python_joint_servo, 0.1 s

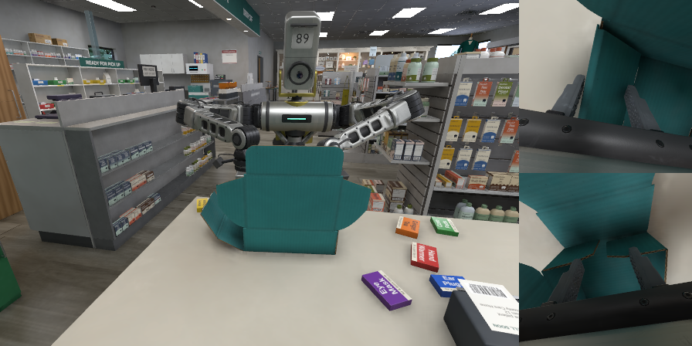R joints 100 33 -104 88 -82 81 -39, 497 -154 89, 3 0 -100, -100 -4 -3, 63. L joints 106 22 -118 96 83 -58 80, 514 67 62, 35 -5 -94, 3 -100 7, 56. Torso joints 339. Base. Camera 1166 -59 446, -93 -8 -35, -8 100 0
right.servo_j([1.749, 0.583, -1.820, 1.533, -1.430, 1.410, -0.685])
right.gripper.move(0.063)
left.servo_j([1.849, 0.386, -2.056, 1.679, 1.445, -1.019, 1.390])
left.gripper.move(0.056)
torso.move(0.339)
base.move(0.000, 0.000, 0.000)

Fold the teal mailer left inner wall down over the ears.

right.servo_j([1.725, 0.573, -1.829, 1.505, -1.426, 1.403, -0.707])
right.gripper.move(0.065)
left.servo_j([1.836, 0.345, -2.097, 1.649, 1.429, -1.030, 1.396])
left.gripper.move(0.045)
torso.move(0.338)
